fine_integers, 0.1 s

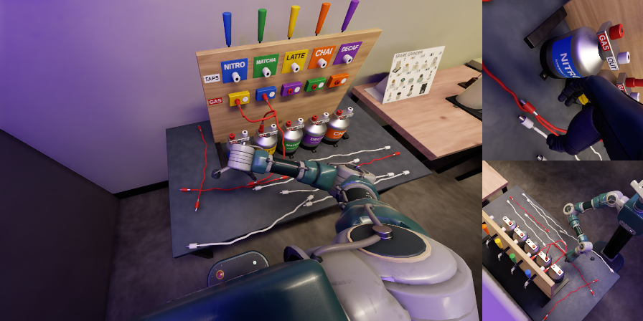R 434 -161 125, -24 -38 -89, 97 -3 -25, 57, tips 15 11 124, 23 82 126, 6 82 125, -10 40 66, -22 39 59. Base. Head -16 56. Camera 121 -23 718, 54 -15 -83, -28 -96 0
43402,-16071,12502,20720,21219,-6852,5654,1495,1080,12407,2322,8245,12557,615,8224,12533,-969,3989,6624,-2154,3927,5925,0,0,0,-2834,9776

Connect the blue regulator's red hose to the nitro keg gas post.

44145,-15442,8319,22240,20083,-6781,5635,1500,1089,12408,2289,8275,12555,591,8254,12530,-973,4002,6554,-2120,3908,5872,-12,7,1,-2828,9774
